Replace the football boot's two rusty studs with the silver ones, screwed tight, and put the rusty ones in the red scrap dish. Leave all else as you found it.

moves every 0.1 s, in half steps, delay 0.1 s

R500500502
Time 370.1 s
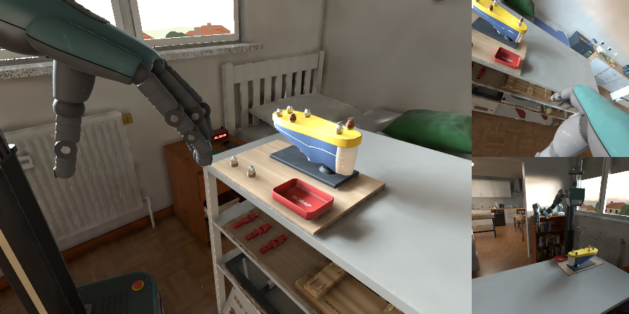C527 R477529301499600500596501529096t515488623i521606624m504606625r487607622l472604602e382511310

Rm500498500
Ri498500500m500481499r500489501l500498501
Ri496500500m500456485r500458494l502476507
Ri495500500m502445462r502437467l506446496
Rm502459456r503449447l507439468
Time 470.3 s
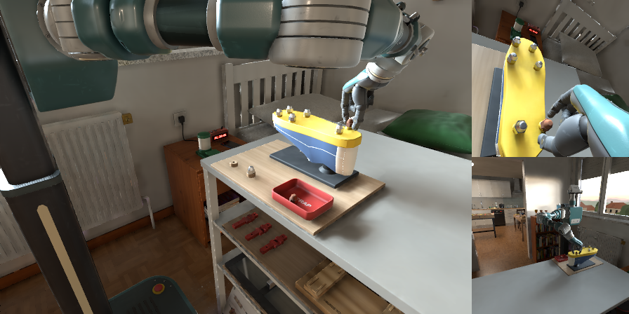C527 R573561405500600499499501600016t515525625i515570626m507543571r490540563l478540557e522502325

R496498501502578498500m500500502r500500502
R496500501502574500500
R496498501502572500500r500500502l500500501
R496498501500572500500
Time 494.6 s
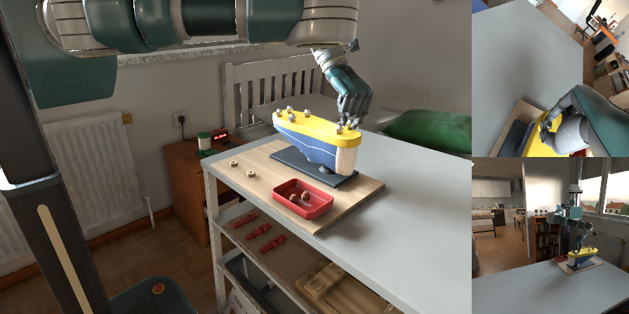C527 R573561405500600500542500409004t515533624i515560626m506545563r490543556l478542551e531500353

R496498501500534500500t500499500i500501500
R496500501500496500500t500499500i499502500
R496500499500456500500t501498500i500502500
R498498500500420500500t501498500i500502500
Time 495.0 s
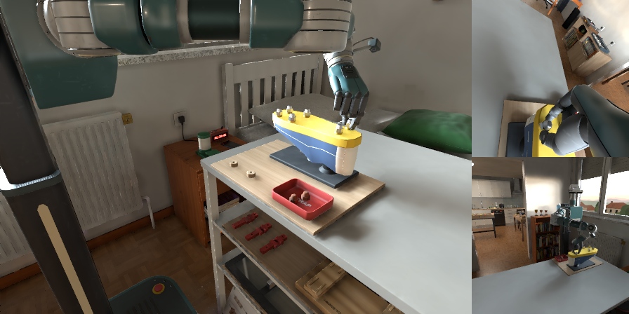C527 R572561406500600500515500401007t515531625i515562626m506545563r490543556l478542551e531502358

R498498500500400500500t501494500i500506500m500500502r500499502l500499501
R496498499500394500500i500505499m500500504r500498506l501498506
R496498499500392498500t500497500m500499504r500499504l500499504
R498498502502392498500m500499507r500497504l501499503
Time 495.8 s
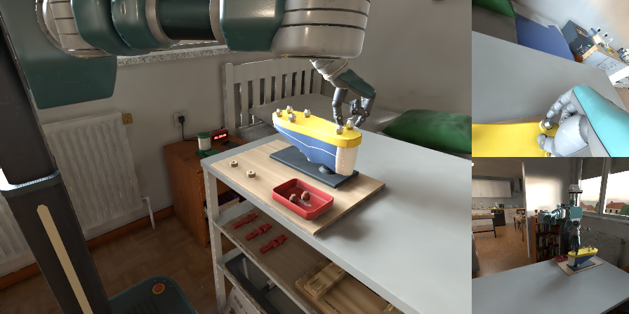C527 R573561405499600499600501508016t516526625i515569625m506544571r490539564l478540557e522500325

R498498502502416500500m500500502
R500498500502422500500m500500502
R502498500502430500500r500501501l500500501
R502496500502434500500
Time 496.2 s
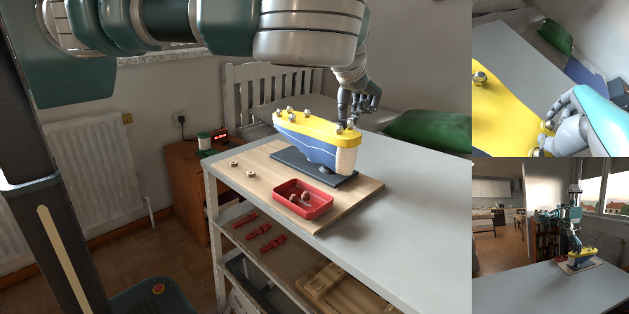C527 R573561405500600498574501567016t516526625i515569625m507544573r490539565l479540558e517501316

R500498502502434500500
R500498502502432500500l500499501
R498498502502430500500
R498498502500420498500e525498541
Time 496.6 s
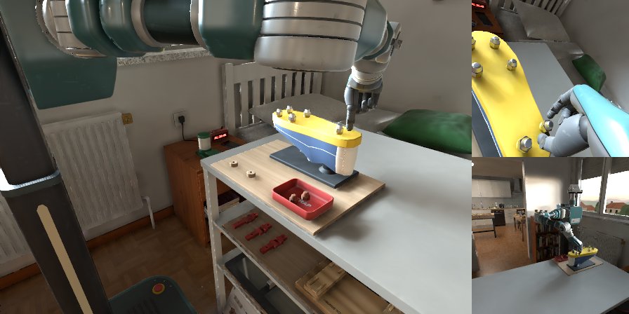C527 R573561405500600499532501595016t516526625i515569625m507544574r490540566l478539559e518502318

R498498502500406498500
R500494502500396500500
R496500501500392500500
R493500503500390500500e537508616
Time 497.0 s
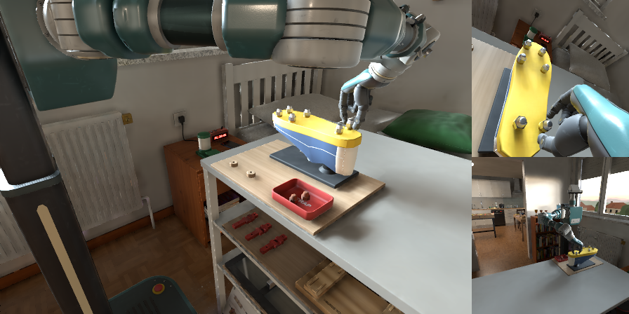C527 R573561406500600499465501594016t516526625i515569625m507544574r490540566l478539560e525503330

R494500501498390500500
R496498501498406500500t500506500i500496500e519496615
R494498499498434500500i500490500
R494496497498464500500i500490500
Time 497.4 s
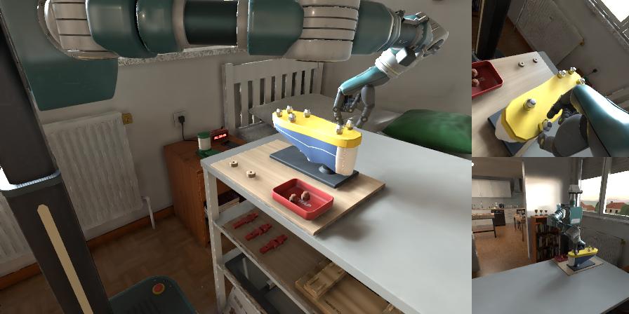C527 R573561406500600501410500543014t516527625i516568625m507544574r490540566l478539560e531504354

R496500497496486499500t499505500i500495500
Rt500503499i500498499
R496500499t501509497i502492497m500500498r500500498l501501498
Rt502514495i503485495m500500497r500500497
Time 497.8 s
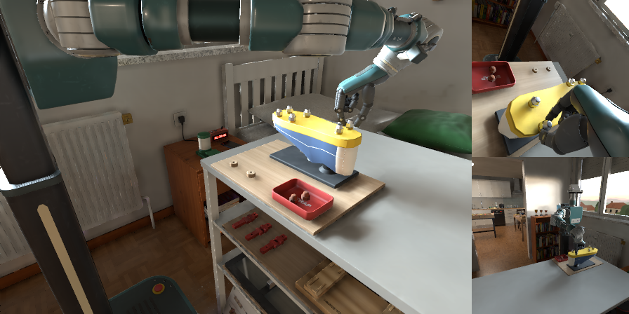C527 R573561406500600500404500527006t515531625i515561626m507544574r490540566l478539560e531503359

R496498499500500500500t502516495i503483494l501501497
R496498499500524500500m500500497r500500497
R496498497500568500500m500500497r500500497l500500498
R496498497500600500500t501516495m500500497r500500497l500500498e484496394
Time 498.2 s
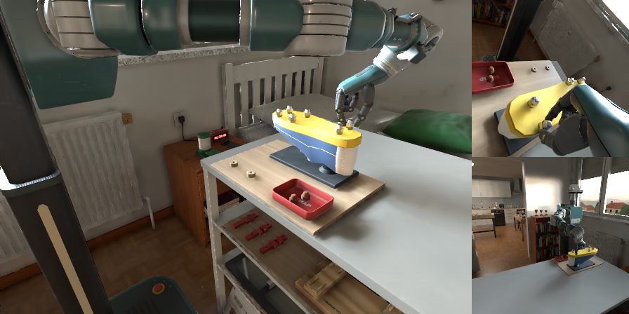C527 R573561406500600500406500534004t515532624i516560625m507544571r490540563l479540557e531504357

R496498497500612500500m500500497r500500497l500500498
R496498497500612500500
R498498498502612498500t505516495m500500497r500501497l500501498
R496498499502604498500e462486414
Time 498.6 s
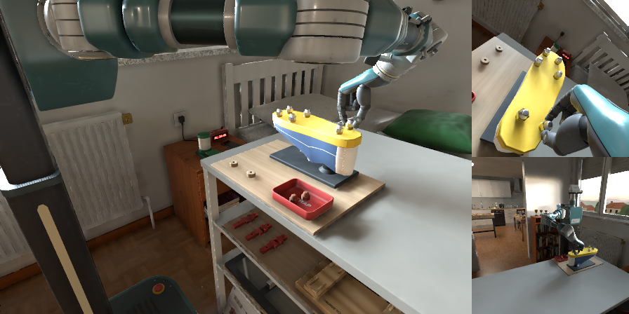C527 R573561406500600498457501590004t512533624i516560625m507544567r490540560l479540554e526503333

R496496499502590498500t506516495m500500497r500501498l500501498
R496498499502582500500
R494498499500576500500m500501498r499501498l500501498
R492498499500572500500
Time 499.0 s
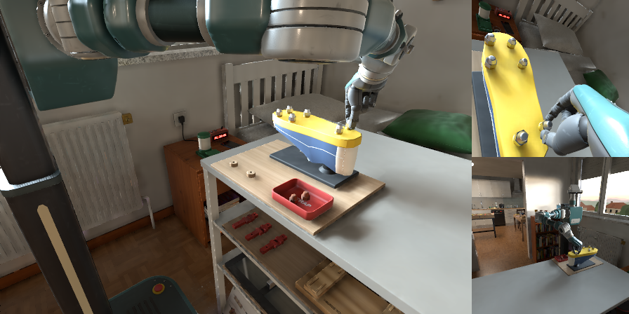C527 R573561406500600499526501597004t514533624i516560625m507544564r490541557l478541552e519500319

R492498501500572500500
R492498501500574500500
R492498501500578500500
R494498501498582500500
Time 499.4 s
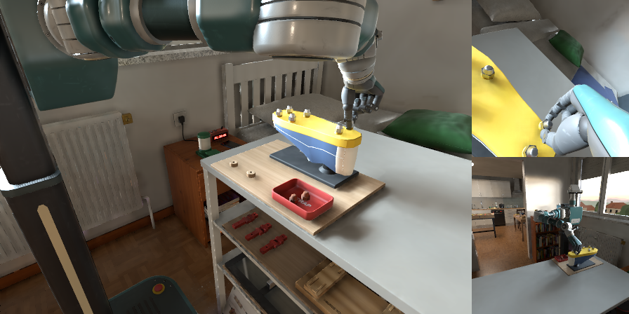C527 R573561405499600500573501569004t514534624i516561625m507545563r490542556l478542551e517499316

R493500503498592500500t505514495r500501500e527496545
R493500503498604500500
R493498503498610500500e540494584
R495500503498612500500
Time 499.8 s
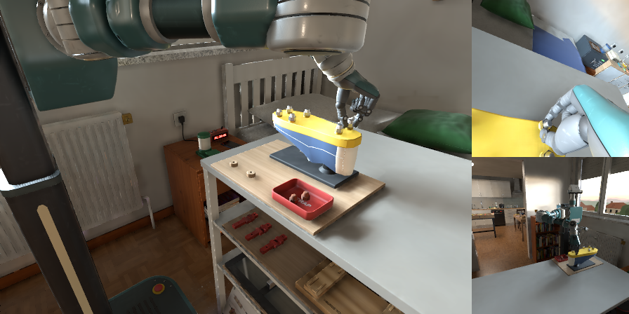C527 R573561405499600501600501507004t516534624i516561625m507545563r490542556l478542551e522498325

R495498503498612500500
R495498503496612499500e529508602
R498500502496612501500
R497500504498610502500t503513496i502486495
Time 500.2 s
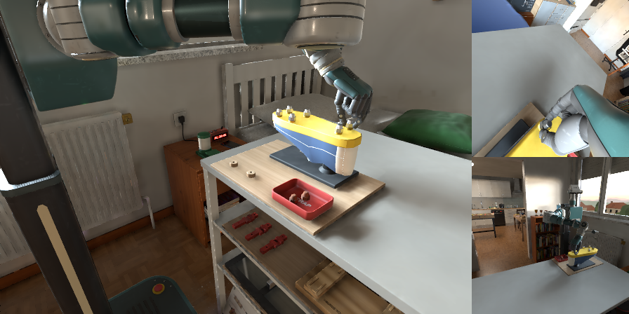C527 R573561405500600501572500430005t516533624i516560625m507545563r490543556l478542551e529499344

R495498503500588500500t501506498i500494498
R496498501498558500500t501500500i500501500
R498498500498518500500t500499500i500501500
R496500499500480500500t500499500i500502500
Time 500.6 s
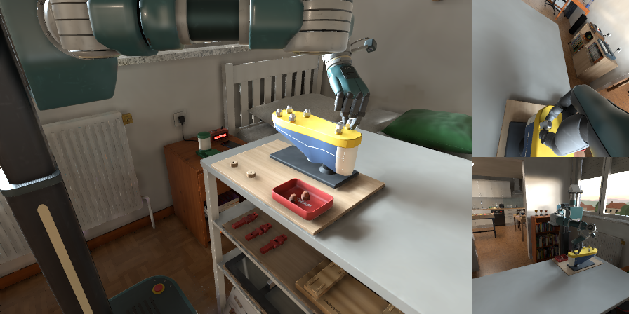C527 R572561405500600500516500401006t516532624i515561625m507545563r490543556l478542551e531503358

R496500499500442500500t501498500i500502500
R496498499500410500500t500495500i500504500m500500501
R498498500500396500500t500494500i500505500m500501503r500498503l500499501
R498498500500392500500t499496500m500499506r500498506l501498505
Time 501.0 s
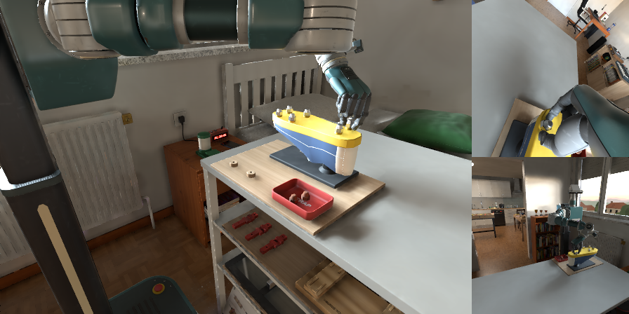C527 R573562405500600500552500415010t516529624i516564625m507545563r490543556l478542551e530501350

R498498500502392500500m500500506r500499505l500498504
R496498501502392500500m499500505r500500503l501498506
R498496502502392498500m499500502r500500502
R498496502502394498500m500500502r500500502l501500504
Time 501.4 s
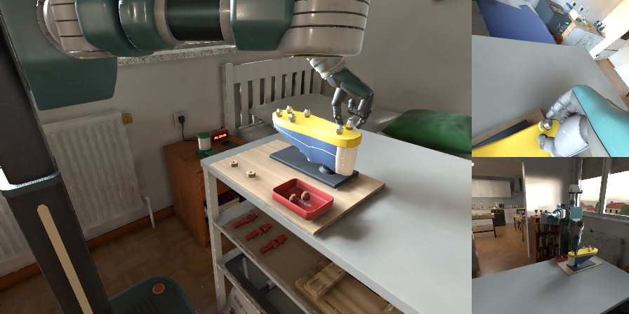C527 R573562405499600499598501479016t515525624i516568625m507545570r490541561l478539556e525501331

R498496500502402498500m500500502r500500502
R498498502502412500500i499500500r500500502l500500501
R500498502502420500500r500500502
R502498500504428501500m500499501
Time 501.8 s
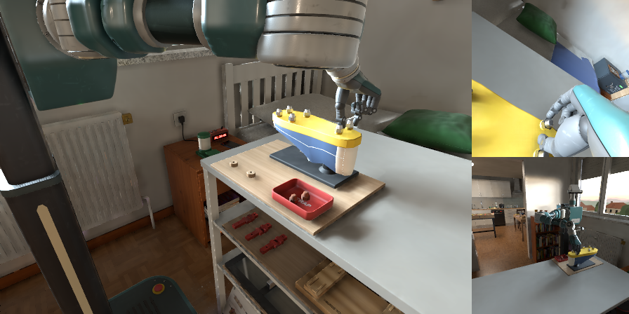C527 R572562405500600498586501551016t515525624i516568625m506545572r490541564l479539559e518501318

R502498500504432501500
R500498500502434500500m500499501r500499501
R500498502500432500500m500500501
R500498502500430498500m500500501
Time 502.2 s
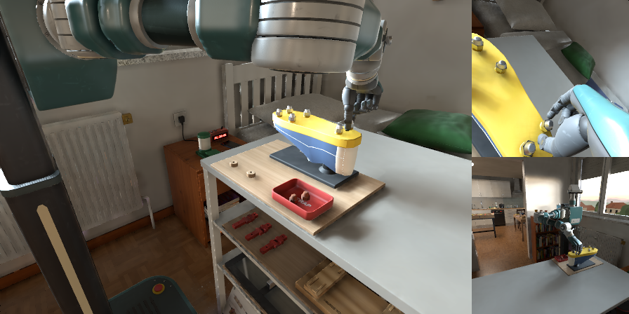C527 R573562405500600499549501587016t515525624i515568625m506544573r490541565l478539559e517502316

R498496502502426498500m500500501
R496498501500416500500
R498498502500404500500e538490574
R497500504500396500500
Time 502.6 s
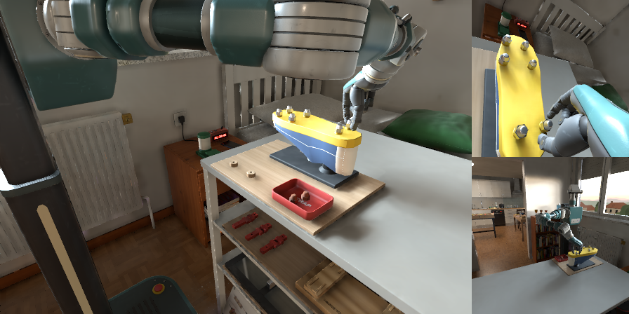C527 R573561405500600499494501600016t515525624i515568625m506544574r490540566l478539559e521505323

R500494502500392498500
R494500501498392500500e536506622
R494500501498394500500t500501500i500498500
R496498499498414500500t500507500i501493500e512494604
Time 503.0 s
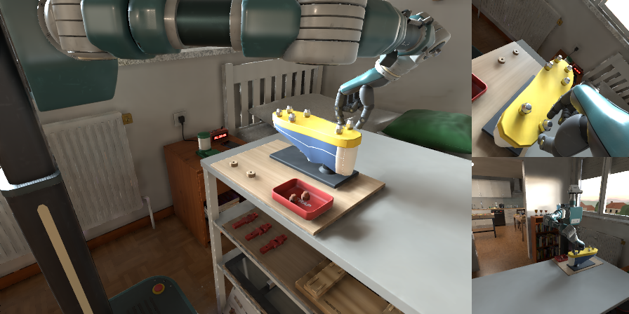C527 R573562406500600500424500565016t515525624i515568625m506544574r490540566l478539559e529504345

R494498499498442500500t500509500i501491500
R496496497498470500500t500505499i500495499r500500499
Rt501509497i501490497m500500497r500500497l501501498
R496500499t501515495i502486494
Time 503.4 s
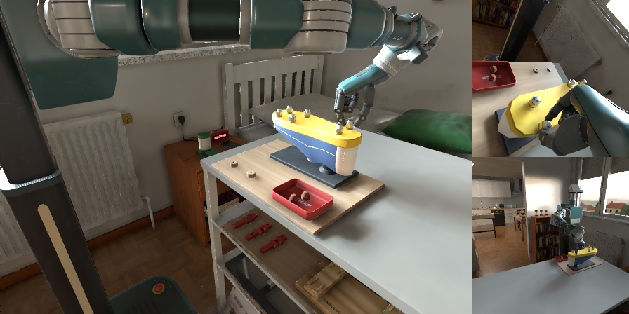C527 R573561406500600501403500524007t515531624i516562626m506544574r490540566l478539559e531503360

Ri502485495m500500497r500500497l501501497
Rt501514496m500500497r500500497
Ri502486495m500500497l500500498
R496498497m500500497r500500497l500500498
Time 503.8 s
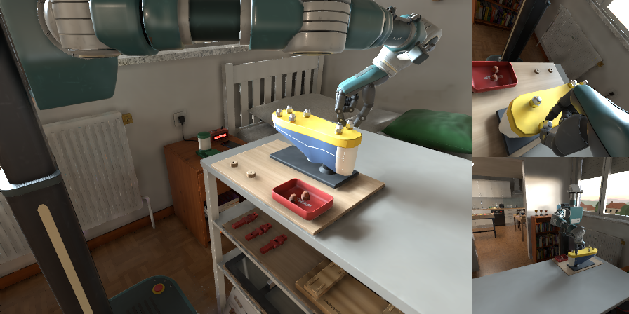C527 R573561406500600500403500524005t515532624i516560625m506544571r490540562l479540556e531503360

Rm500500497l500500498
Rm500500497r500501497l500501498
R496498497
Rm500500497r500501498l500501498
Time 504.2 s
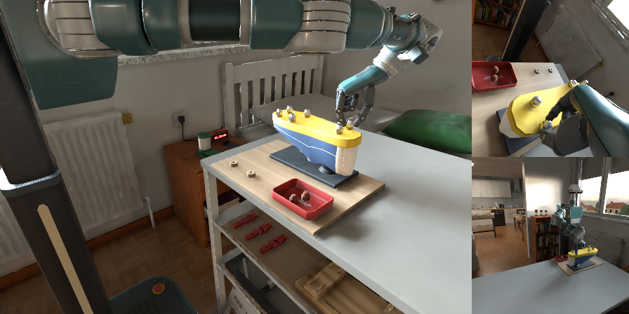C527 R573561406500600500403500524004t515533624i516560625m507544567r490540559l478540554e531503360

hold
R496498497498516500500
R496498497498560500500m500501498r500501499l500501499
R496498497500596498500e488500396
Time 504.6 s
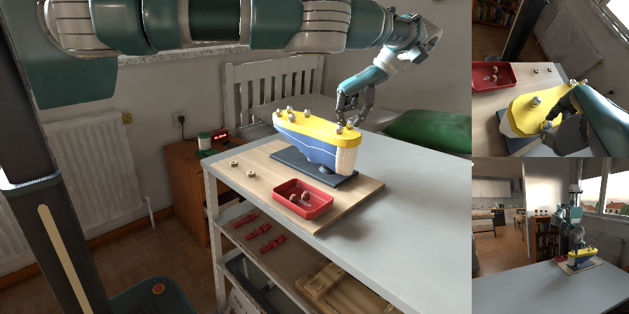C527 R573561406500600500404500528004t514533624i516560625m507544564r490541557l478541552e531503359

R497498495502610498500
R498496498502612500500t504514496r499501499
R498496498502614500500e464488394
R496496497502608500500
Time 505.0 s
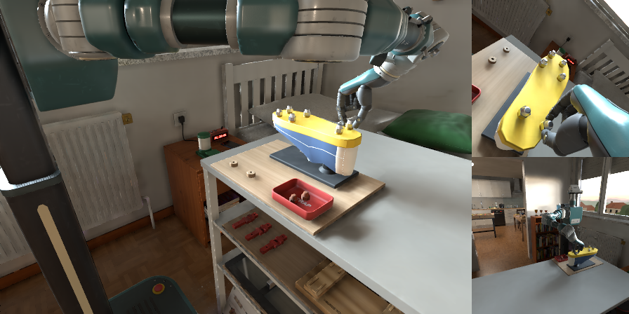C527 R573562406500600499450501587004t513534623i515561625m507545562r490542556l478542551e527503335

R496496497502596498500
R496498499502586498500
R494498499502578500500
R494498499500574500500
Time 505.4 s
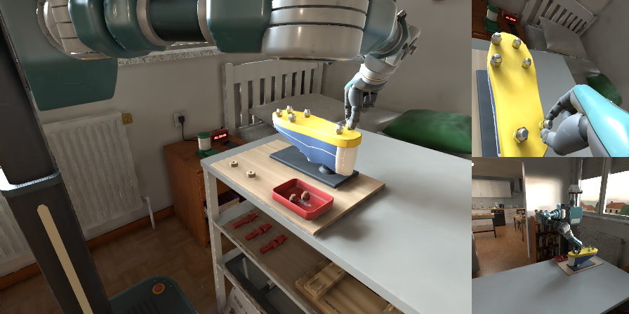C527 R573562405500600499521501598004t514534624i515562625m507545562r489542556l478542551e519500319

R494498499500570500500e490486488
R494498499500570500500t504512496r500501500
R494498499500574500500
R494498501500576500500
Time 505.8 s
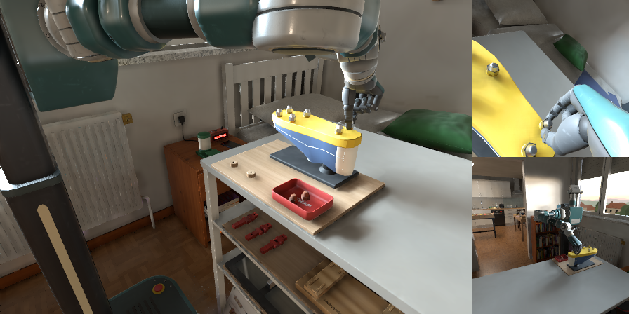C527 R573561405499600499568501573004t515534624i515562625m507545562r490542556l478542551e517497316

R494498501498584500500
R494498501498598500500
R496498501498608500500
R496498501498612500500t501512496i503484494
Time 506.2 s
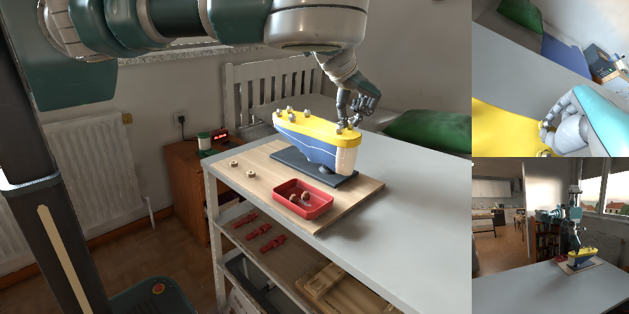C527 R573561405499600500598501518004t517534624i515562625m507545562r490543556l478542551e521497322

R496498499498612500500e536498594
R496498499498612500500
R496498501496612499500
R496498501496612499500e518514595
